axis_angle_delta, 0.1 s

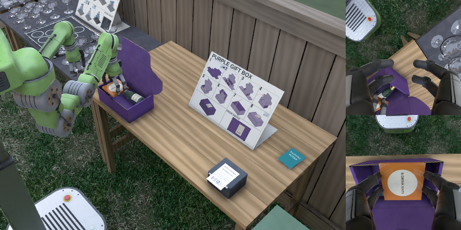R 521 60 910, 0 0 -100, 0 100 0, 88, tips 19 -54 147, 18 50 147, -18 50 147, -18 -54 147. L 459 266 926, 14 0 -99, 63 77 9, 36, tips 18 26 131, 18 -26 131, -18 -26 131, -18 26 131. Base. Camera -207 -1151 2033, 49 53 -69, 73 -68 0

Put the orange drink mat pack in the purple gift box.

right position: 0.8 0.6 -0.8; rotation: -0.05 0.03 1.00 1.0; gripper: 7.3; thumb: 0.0 1.5 0.0; index: 0.0 -2.6 -0.2; middle: 0.0 -2.7 -0.2; ring: 0.0 3.1 -0.2
left position: 0.1 0.0 0.0; rotation: 0.22 0.96 -0.16 0.1; gripper: 3.6; thumb: 0.0 0.0 0.0; index: 0.0 0.0 0.0; middle: 0.0 0.0 0.0; ring: 0.0 0.0 0.0
base: 0.0 0.0 0.0
